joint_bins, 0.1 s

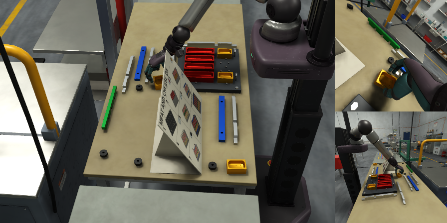R joints 59 86 38 91 17 -4 -89, 532 -143 891, -2 8 -100, 97 25 0, 53, tips 15 13 124, 24 80 125, 7 81 125, -10 40 66, -21 39 59. Torso joints 932. Base. Camera 327 1266 2058, 9 -71 -70, -100 -9 -3

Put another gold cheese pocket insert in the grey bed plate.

128 128 128 128 128 128 128 141 128 128 128 128 128 128 128 128 128 128 128 128 128 128 128 128 128 128 128
